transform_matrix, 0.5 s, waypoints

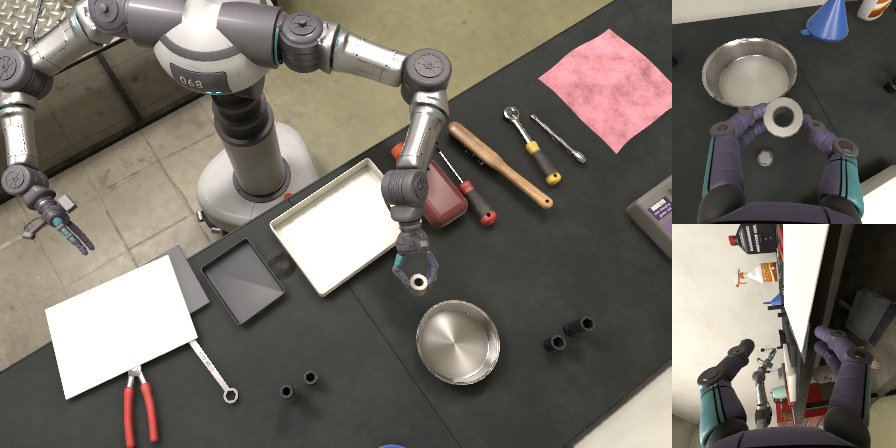R 451 -169 49, 56 82 -11, -6 -9 -99, 50, tips 0 -31 96, 8 30 97, -8 31 97. L 411 470 94, 76 32 -57, 37 -93 -2, 22, tips 0 17 95, 8 -17 97, -8 -17 96. Camera 651 369 965, -34 -7 -94, -19 98 0
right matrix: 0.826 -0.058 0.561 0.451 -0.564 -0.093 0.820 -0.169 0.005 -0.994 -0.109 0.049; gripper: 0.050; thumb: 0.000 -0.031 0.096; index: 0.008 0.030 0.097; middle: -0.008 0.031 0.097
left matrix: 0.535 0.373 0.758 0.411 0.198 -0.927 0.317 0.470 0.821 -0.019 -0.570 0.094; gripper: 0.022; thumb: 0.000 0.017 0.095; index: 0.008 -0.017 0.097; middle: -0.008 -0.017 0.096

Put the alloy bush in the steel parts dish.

left matrix: 0.424 0.611 0.668 0.466 0.324 -0.791 0.518 0.538 0.846 -0.004 -0.534 0.088; gripper: 0.008; thumb: 0.000 -0.003 0.086; index: 0.008 0.002 0.089; middle: -0.008 0.000 0.090
